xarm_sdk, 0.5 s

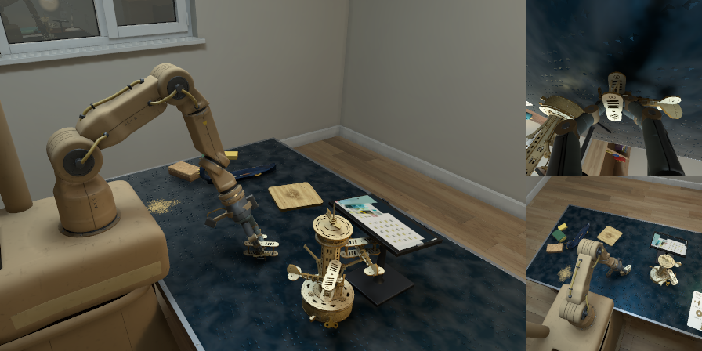R 405 -88 795, 25 -42 -87, 45 85 -27, 13, tips 0 -17 122, 10 4 122, -10 17 123. Camera -6 -786 1399, 47 76 -46, 85 -53 -1
arm.set_servo_cartesian([405.4, -88.0, 795.0, -162.5, 23.8, 159.3])
arm.set_gripper_position(105)
arm.move_thumb(0.0, -16.8, 121.9)
arm.move_index(9.7, 4.5, 122.3)
arm.move_middle(-9.7, 16.9, 123.3)

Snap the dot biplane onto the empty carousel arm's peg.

arm.set_servo_cartesian([405.6, -88.1, 814.0, -162.5, 23.8, 159.3])
arm.set_gripper_position(0)
arm.move_thumb(0.0, -11.7, 120.4)
arm.move_index(9.7, 2.3, 122.2)
arm.move_middle(-9.7, 9.8, 121.5)
